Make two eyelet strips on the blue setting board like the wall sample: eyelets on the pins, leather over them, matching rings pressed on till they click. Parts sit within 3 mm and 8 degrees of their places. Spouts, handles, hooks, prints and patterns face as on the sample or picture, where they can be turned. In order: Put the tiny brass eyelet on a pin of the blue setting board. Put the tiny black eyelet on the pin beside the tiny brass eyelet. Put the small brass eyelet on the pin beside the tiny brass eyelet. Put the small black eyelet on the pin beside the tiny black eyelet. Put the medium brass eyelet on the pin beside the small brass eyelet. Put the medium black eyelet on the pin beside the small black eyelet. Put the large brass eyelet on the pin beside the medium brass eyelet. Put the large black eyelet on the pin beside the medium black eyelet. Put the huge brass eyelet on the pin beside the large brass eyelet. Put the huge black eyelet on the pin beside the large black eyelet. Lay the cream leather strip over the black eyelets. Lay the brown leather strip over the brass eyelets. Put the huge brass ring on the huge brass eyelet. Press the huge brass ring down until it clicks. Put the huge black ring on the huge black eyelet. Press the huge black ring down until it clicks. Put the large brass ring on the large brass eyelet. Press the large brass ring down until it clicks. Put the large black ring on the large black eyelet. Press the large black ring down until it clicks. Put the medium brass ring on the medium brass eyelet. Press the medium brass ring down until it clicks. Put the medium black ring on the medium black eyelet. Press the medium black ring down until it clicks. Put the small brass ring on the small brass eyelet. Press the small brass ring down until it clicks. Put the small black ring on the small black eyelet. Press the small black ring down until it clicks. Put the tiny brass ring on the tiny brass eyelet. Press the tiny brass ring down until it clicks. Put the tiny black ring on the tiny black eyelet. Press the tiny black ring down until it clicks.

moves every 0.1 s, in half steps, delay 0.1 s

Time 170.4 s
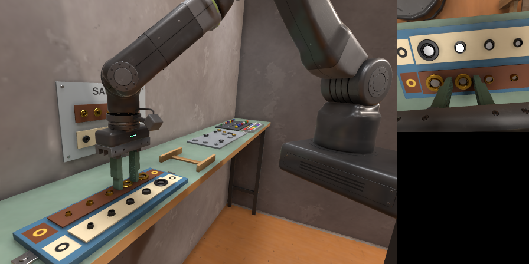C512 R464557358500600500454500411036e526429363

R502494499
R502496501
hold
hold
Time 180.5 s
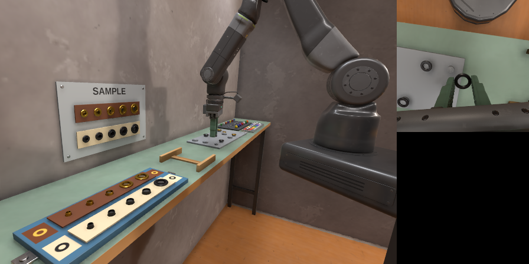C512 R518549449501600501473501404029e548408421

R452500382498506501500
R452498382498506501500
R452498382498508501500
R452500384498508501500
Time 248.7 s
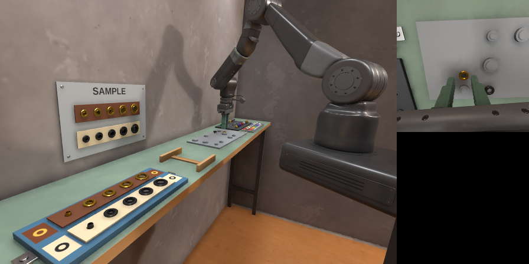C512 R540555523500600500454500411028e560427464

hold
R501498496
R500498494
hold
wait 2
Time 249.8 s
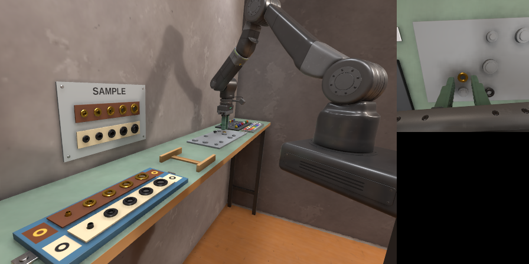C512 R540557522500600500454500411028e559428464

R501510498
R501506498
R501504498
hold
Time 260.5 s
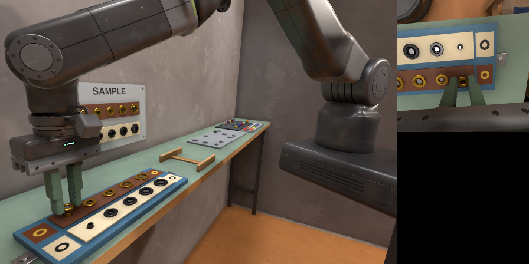C512 R449555329501600500454500411019e522443349

hold
R501504502
R501508502
R502510501
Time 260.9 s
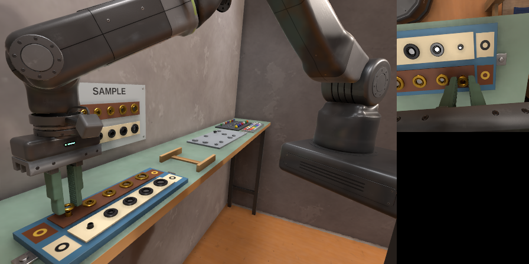C512 R449555329501600500454500411019e522443349

R502510501
R502508501
R501504502
hold
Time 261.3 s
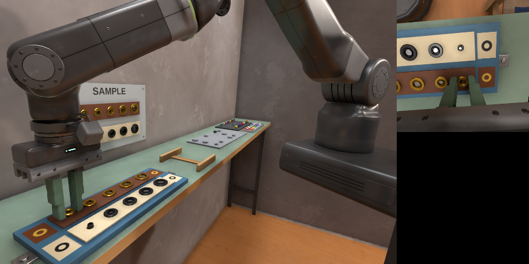C512 R449557329501600500454501411019e522445349

R502500501
hold
hold
hold
hold
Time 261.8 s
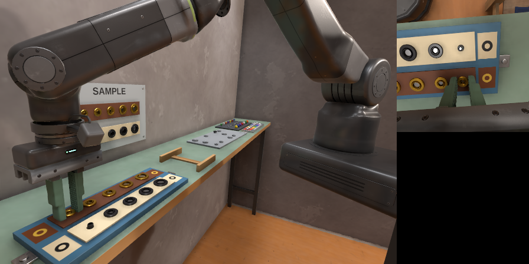C512 R449557329501600500454500411019e522445349

R501498502501500502510
R501498502501500502507
hold
hold
hold
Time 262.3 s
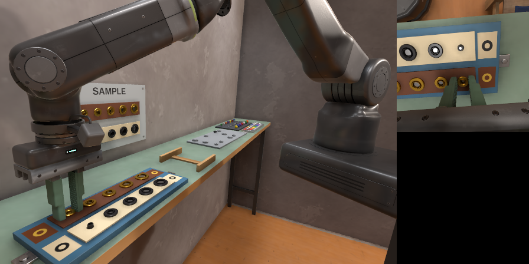C512 R449557329500600500454500411026e522444349

hold
R502496499
R500494500
R500490500
R501490502
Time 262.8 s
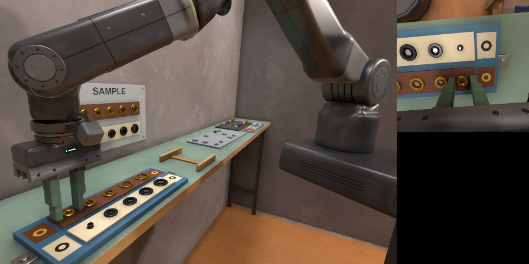C512 R449557329500600501454500411026e522444348

R501492502
hold
hold
hold
R502500501498500501486
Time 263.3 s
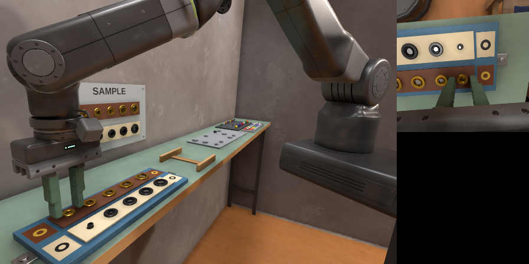C512 R449556329500600500454500411026e522444349

hold
R501498502
hold
hold
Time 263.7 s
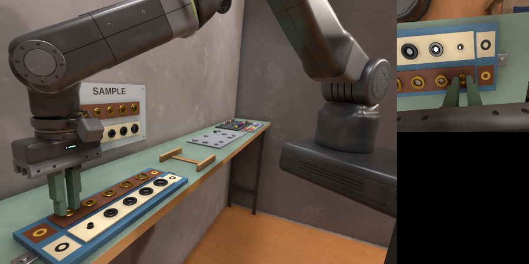C512 R449556329500600500454500411012e522443349

hold
R502502501
R502508501
R502514501
R502518501
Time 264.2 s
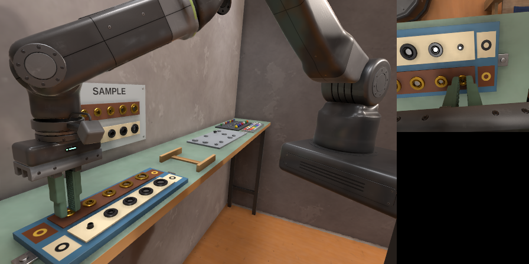C512 R449557329500600500454500411012e522444349

R502524501
R502530501
R502532501
hold
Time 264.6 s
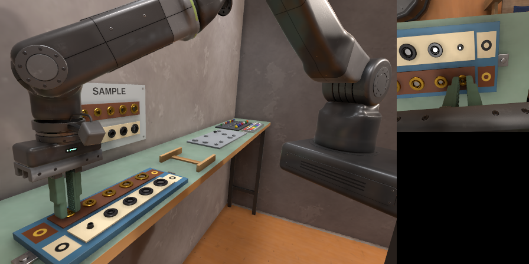C512 R449557329499600500454499411012e522445349

R502528501
R502520501
R502512501
R502506501
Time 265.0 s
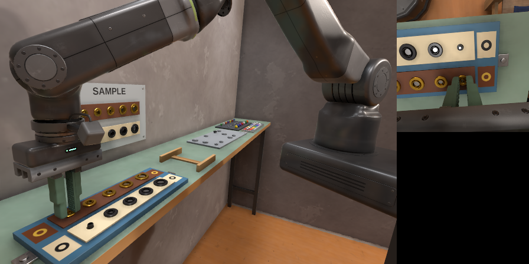C512 R449557329500600500454500411012e522445349

R502502501
hold
hold
R503486503500500500517
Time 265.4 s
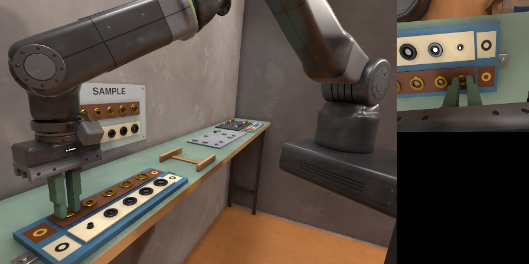C512 R449557329500600500454500411012e522444349

R505472511
R517462539
R531464570
R543476598
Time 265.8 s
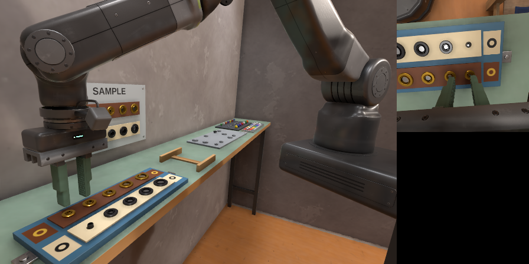C512 R451551334500600500454500411029e524440351

R548490616
R552498623
R552498623
R551498621
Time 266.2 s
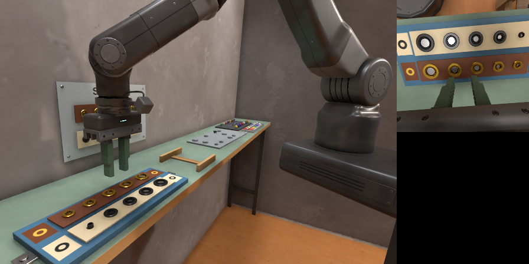C512 R461549359500600500454500411029e527427363

R551498621
R553500620
R553500620
R551500621
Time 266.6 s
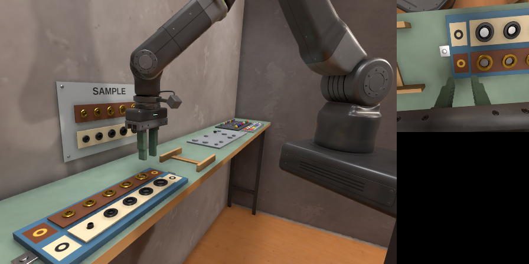C512 R472549385500600499454499411029e530419377

R552498623
R553498620
R553498620
R551500621
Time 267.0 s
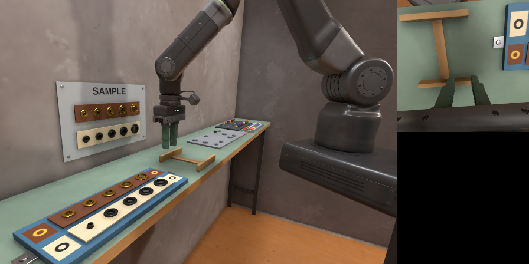C512 R483549411500600499454499411029e533415392

R553500620
R553500618
R551498619
R551498621
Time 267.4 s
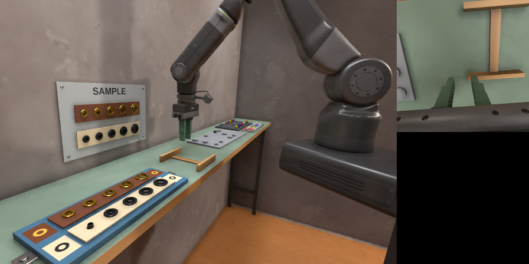C512 R494549436500600499454499411029e537413408

R553498620
R553498620
R551498621
R553500618
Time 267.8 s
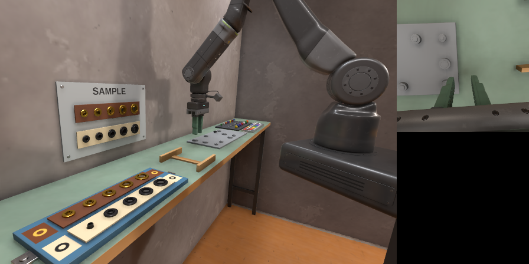C512 R504549463500600499454499411029e541414424

R553500618
R553498618
R553498618
R553500618
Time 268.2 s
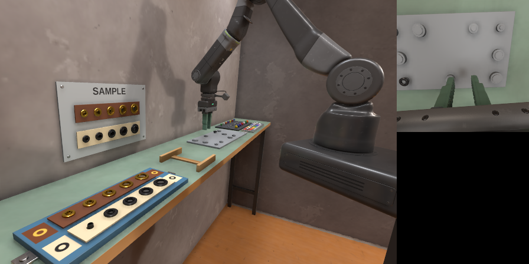C512 R515549488500600499454499411029e547417440

R550500615
R544508600
R536516579
R523524546
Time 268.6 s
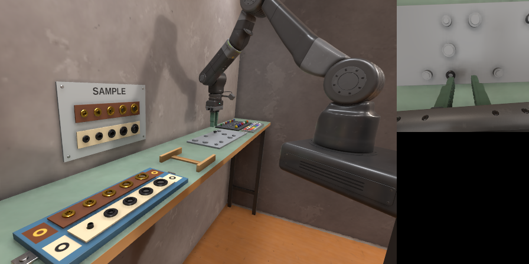C512 R525551512500600499454499411029e553423454

R509524518
R501516504
hold
R501498498
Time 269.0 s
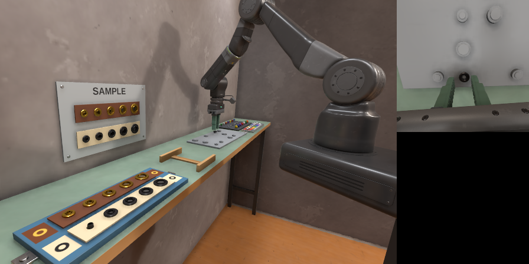C512 R527555516500600500454500411029e553428459

hold
hold
R501504496
R500508494
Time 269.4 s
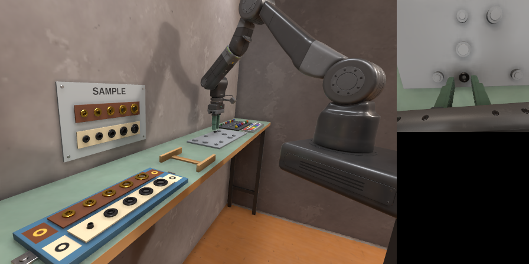C512 R527555516500600500454500411029e553428459

R500510494
R501510496
R501508498
R502504499
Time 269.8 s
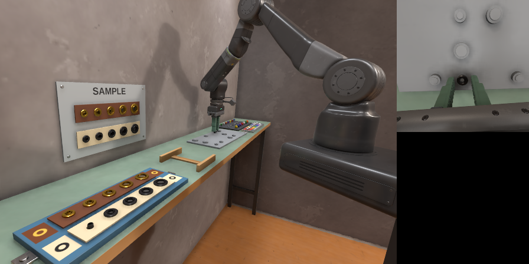C512 R527557515500600500454500411029e552429459

R502502499
hold
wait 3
R501498498
R501498496
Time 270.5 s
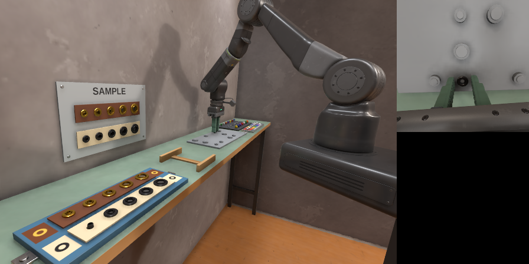C512 R527558515500600500454500411029e552429460

hold
hold
hold
R502498499500502500471
hold
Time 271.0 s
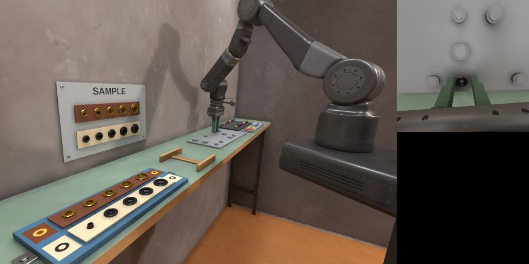C512 R527558515500600500454500411029e552429460

R501498498500500500500
hold
R501500498
hold
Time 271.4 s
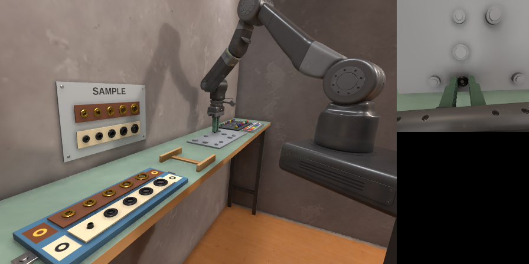C512 R527558515500600500454500411019e552429460

R501490498
R501476498
R494462479
R483458445
R470466413
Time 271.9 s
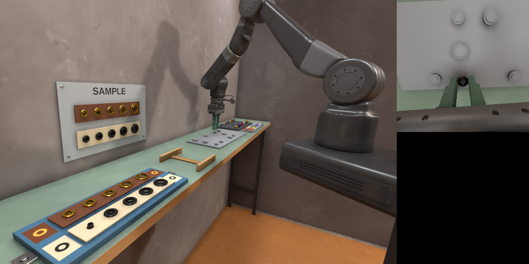C512 R527554513500600500454500411019e553426457

R462482390
R459494378
R460498374
R460498374
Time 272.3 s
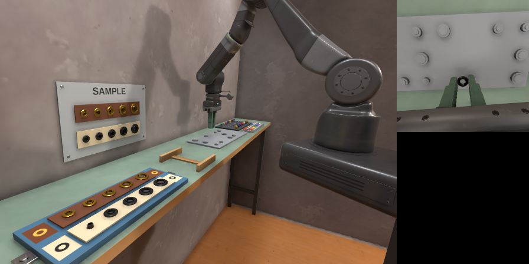C512 R519549491500600500454500411019e549417443

R460500374
R460500374
R460498374
R460498376
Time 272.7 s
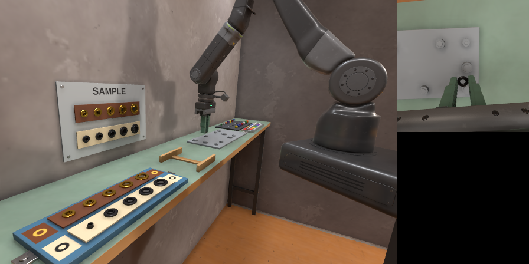C512 R510550464500600500454501411019e544413427

R460498376
R458498377
R460498374
R460498376
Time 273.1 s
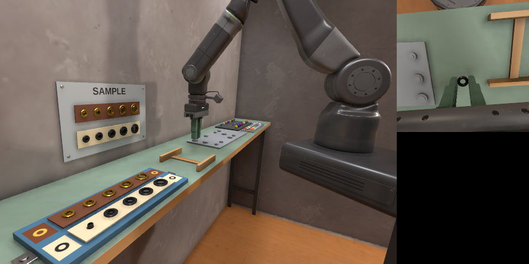C512 R501549438500600500454501411019e540411411

R458498377
R458498377
R458500377
R458500377
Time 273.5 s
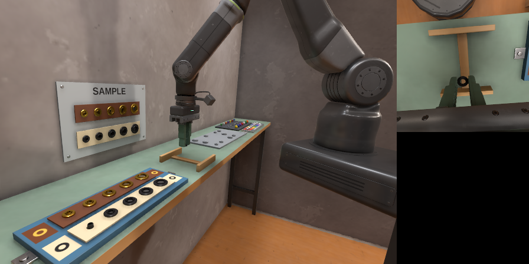C512 R492549411500600500454501411019e537412394

R458498377
R458498377
R458498377
R460500376
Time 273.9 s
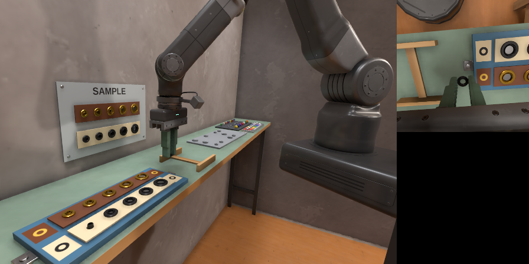C512 R483549384500600500454500411019e535414378

R458498377
R458498377
R458498377
R459500378
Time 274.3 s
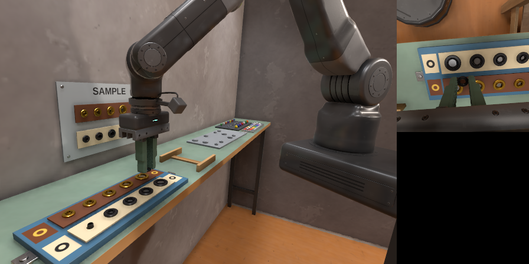C512 R474549357500600500454500411019e534420364

R459500378
R464504388
R470508404
R478516433
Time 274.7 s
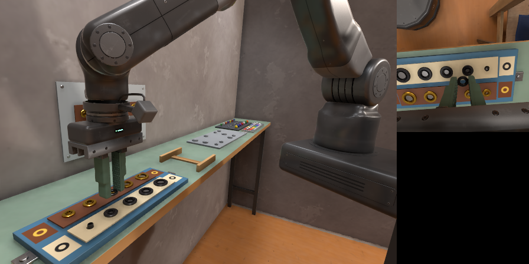C512 R465550331500600500454501411019e532429350

R487522466
R495520489
R500510500
hold
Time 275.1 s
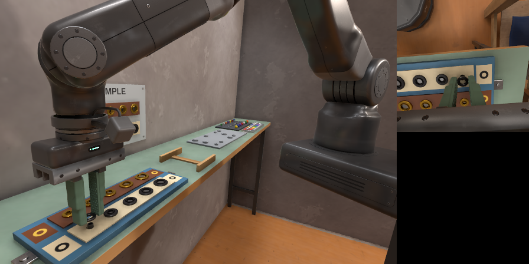C512 R462554322500600500454500411019e530436345

hold
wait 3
R501498504
hold
hold
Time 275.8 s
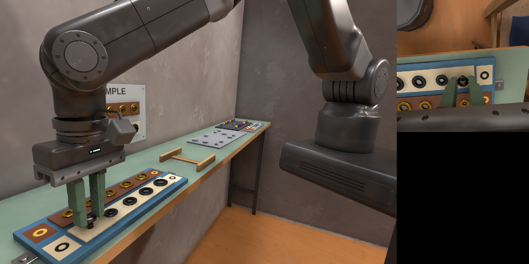C512 R462554322500600500454500411019e530436345

hold
R501504502
R501508504
R501512504
R501510502
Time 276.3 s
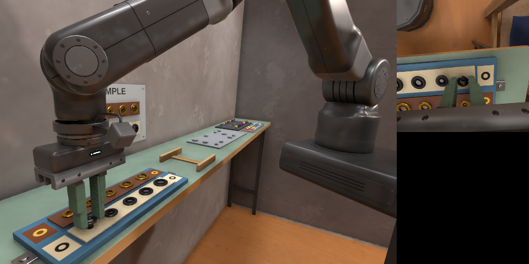C512 R462556322500600500454500411019e529437345

R500508500
hold
hold
R501500502
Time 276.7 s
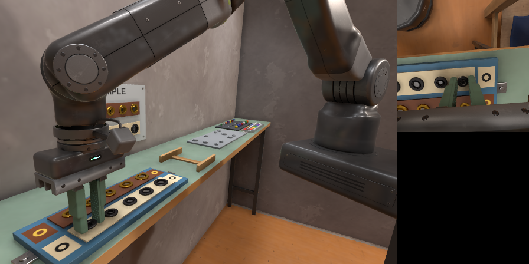C512 R462557322500600500454500411019e529438344

hold
hold
R502500501500500500510
R502500501500500500506
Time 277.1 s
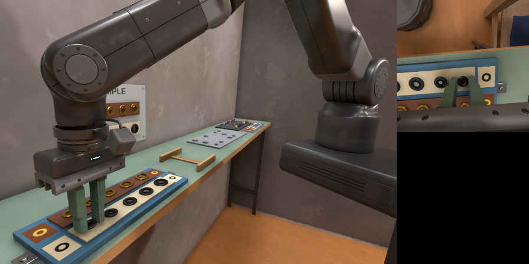C512 R462557322500600500454500411019e528438344

hold
hold
R501498502
R501494502
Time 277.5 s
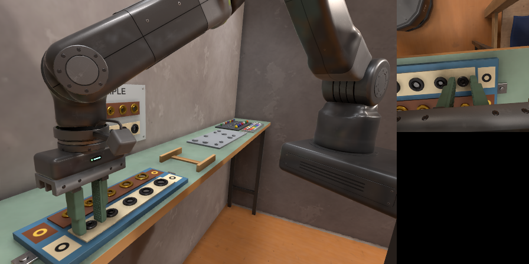C512 R462557322500600500454500411025e529438344

R501492502
R502490501
R502492501
hold
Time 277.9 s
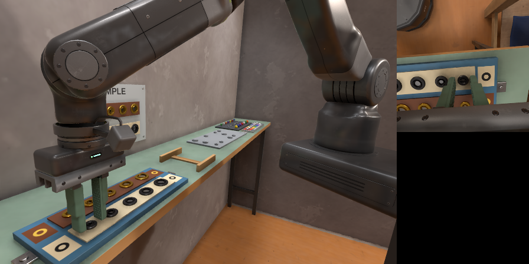C512 R462556322500600500454500411025e529437345

hold
R501498502
hold
R501498502500500500487
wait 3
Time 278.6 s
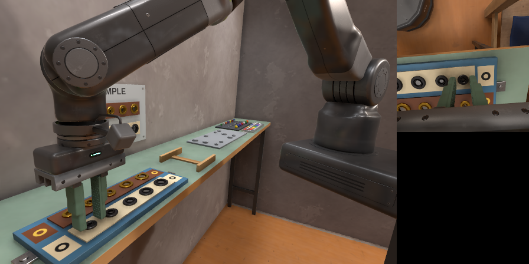C512 R462556322500600500454500411013e529437345

hold
R501504502
R501510502
R501514502
R501520502
